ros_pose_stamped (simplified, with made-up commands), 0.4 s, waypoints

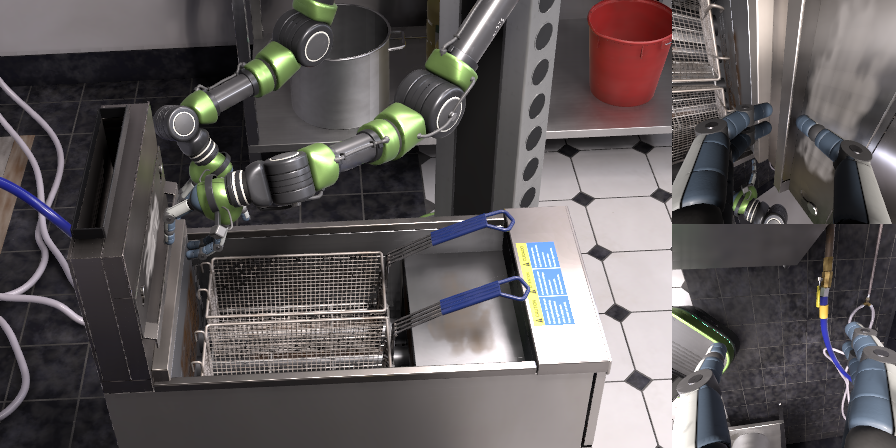R 581 -221 150, 15 1 -99, 73 -68 11, 126, tips 0 -75 146, 12 74 147, -12 74 147. L 856 60 427, 43 -44 -79, 56 -56 61, 26, tips 0 22 146, 12 -21 146, -12 -21 146. Camera 1653 1241 1692, -53 -53 -66, -69 73 -4
right_pose: {position: {x: 0.5810, y: -0.2214, z: 0.1503}, orientation: {x: 0.913, y: 0.401, z: 0.072, w: 0.028}}
right_gripper: {position: 0.1261}
right_thumb: {thumb_x: 0.0000, thumb_y: -0.0748, thumb_z: 0.1456}
right_index: {index_x: 0.0115, index_y: 0.0736, index_z: 0.1467}
right_middle: {middle_x: -0.0115, middle_y: 0.0736, middle_z: 0.1467}
left_pose: {position: {x: 0.8561, y: 0.0600, z: 0.4272}, orientation: {x: 0.875, y: 0.360, z: 0.123, w: 0.300}}
left_gripper: {position: 0.0259}
left_thumb: {thumb_x: 0.0000, thumb_y: 0.0222, thumb_z: 0.1456}
left_index: {index_x: 0.0115, index_y: -0.0209, index_z: 0.1462}
left_middle: {middle_x: -0.0115, middle_y: -0.0207, middle_z: 0.1463}

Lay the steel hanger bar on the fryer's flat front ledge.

right_pose: {position: {x: 0.5811, y: -0.2212, z: 0.1502}, orientation: {x: 0.913, y: 0.401, z: 0.073, w: 0.028}}
left_pose: {position: {x: 0.8685, y: 0.0470, z: 0.3979}, orientation: {x: 0.875, y: 0.360, z: 0.124, w: 0.300}}
left_gripper: {position: 0.0176}
left_thumb: {thumb_x: 0.0000, thumb_y: 0.0172, thumb_z: 0.1456}
left_index: {index_x: 0.0115, index_y: -0.0169, index_z: 0.1462}
left_middle: {middle_x: -0.0115, middle_y: -0.0167, middle_z: 0.1463}
